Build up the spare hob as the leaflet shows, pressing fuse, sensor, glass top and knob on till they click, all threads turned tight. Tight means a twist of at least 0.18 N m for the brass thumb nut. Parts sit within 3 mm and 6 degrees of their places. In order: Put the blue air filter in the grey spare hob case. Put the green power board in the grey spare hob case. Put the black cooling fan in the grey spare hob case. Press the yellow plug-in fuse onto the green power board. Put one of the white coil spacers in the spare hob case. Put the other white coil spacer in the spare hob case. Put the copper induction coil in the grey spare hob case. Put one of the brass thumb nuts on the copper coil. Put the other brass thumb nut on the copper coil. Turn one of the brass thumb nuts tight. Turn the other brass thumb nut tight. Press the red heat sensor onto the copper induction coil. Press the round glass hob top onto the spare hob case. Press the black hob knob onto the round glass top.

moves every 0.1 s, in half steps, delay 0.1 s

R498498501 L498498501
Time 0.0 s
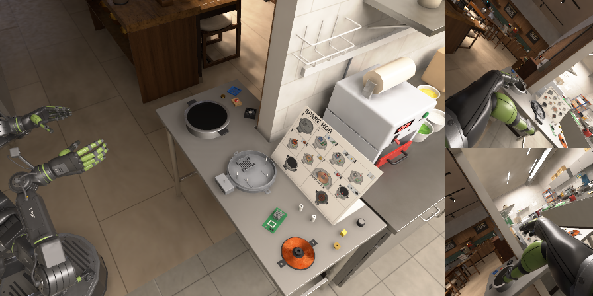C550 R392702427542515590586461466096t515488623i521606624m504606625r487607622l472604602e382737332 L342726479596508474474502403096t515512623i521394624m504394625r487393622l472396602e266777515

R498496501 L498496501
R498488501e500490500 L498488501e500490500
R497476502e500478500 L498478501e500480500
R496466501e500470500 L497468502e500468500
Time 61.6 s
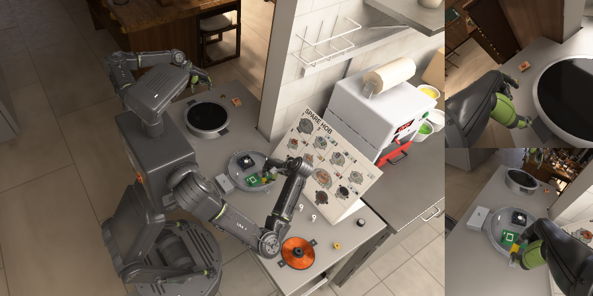C550 R545777448474596490462500592007t516531624i515562625m507545562r490543556l478541551e538759371 L477771582506598482406499465048t515496624i515410625m506456574r490459566l479461559e386710548

R462542546502482499500
R473546528503486500500
R487536512501492502500
R495516504500496500500t500508498i501490497
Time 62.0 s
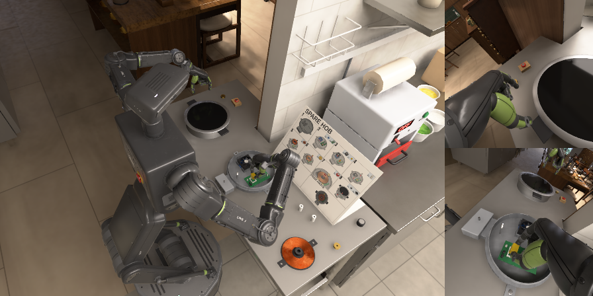C550 R537787457475596486449499586007t516532624i515562625m507545562r490543556l478541551e536762378 L477771582506598482406499465048t515496624i515410625m506456574r490459566l479461559e386710548

hold
R499498498502500499500
hold
hold
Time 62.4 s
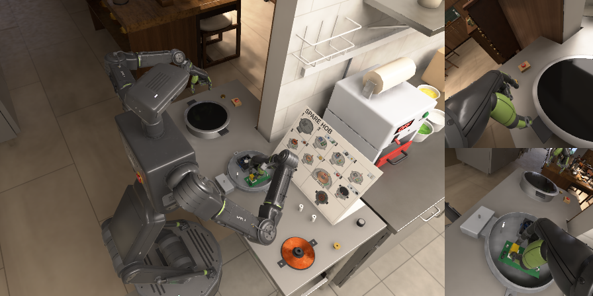C550 R537788457476596486449499586007t516531624i515562625m507545562r490543556l478541551e536763379 L477771582506598482406499465048t515496624i515410625m506456574r490459566l479461559e386710548

hold
hold
R501498494
R502498493
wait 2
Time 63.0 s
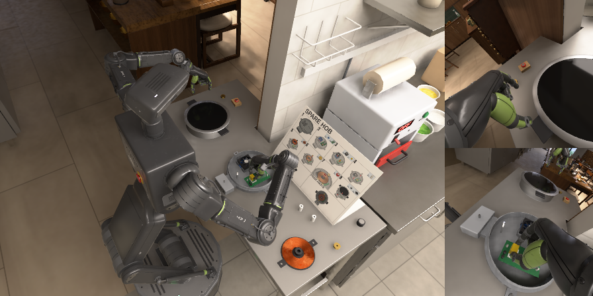C550 R538788457476596486449499586007t516531624i515562625m507545562r490543556l478541551e536763378 L477771582506598482406499465048t515496624i515410625m506456574r490459566l479461559e386710548

hold
R502498499
R506498501500496500500
R506502501
R503506500501496502500
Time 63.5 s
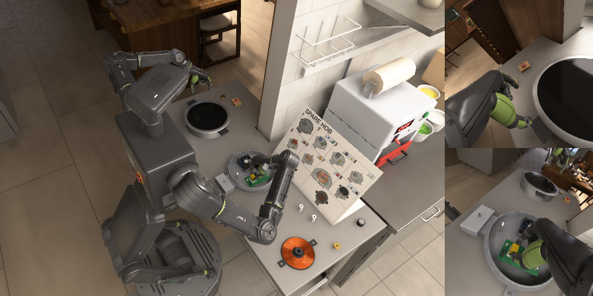C550 R539788457476596486447500585007t516531624i515562625m507545562r490543556l478541551e537762379 L477771582506598482406499465048t515496624i515410625m506456574r490459566l479461559e386710548

R502508499
R500506497502500499500
R499506498
R499506498
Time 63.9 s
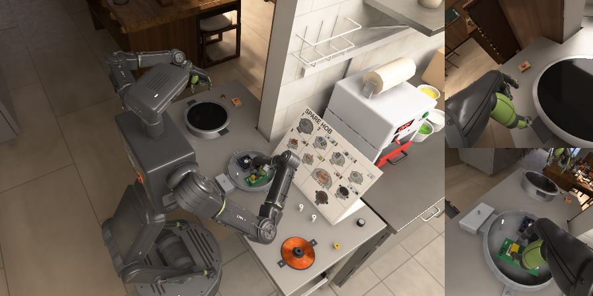C550 R539790457476596486447499585007t516531624i515562625m507545562r490543556l478541551e536763379 L477771582506598482406499465048t515496624i515410625m506456574r490459566l479461559e386710548

R500506497
R500506497
R500506497
hold
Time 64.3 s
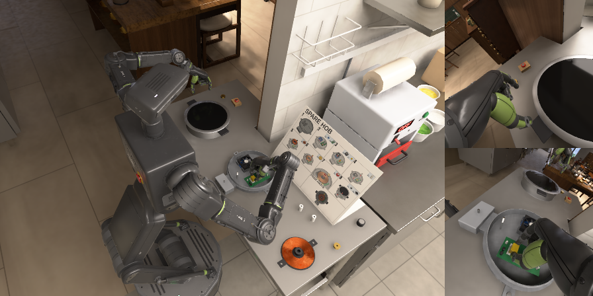C550 R539791457476596487447499585007t516531624i515561625m507545562r490543556l478541551e536763379 L477771582506598482406499465048t515496624i515410625m506456574r490459566l479461559e386710548

R500498497
hold
hold
hold
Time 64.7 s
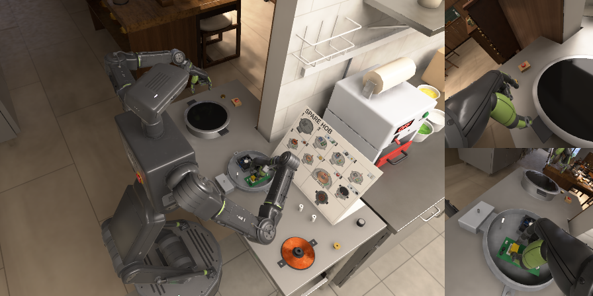C550 R539791457476596486447499585007t516531624i515561625m507545562r490543556l478541551e536763379 L477771582506598482406499465048t515496624i515410625m506456574r490459566l479461559e386710548

hold
hold
Rt500516495i503484494m500500501r500500501l500500501
Rt502525490i505475489
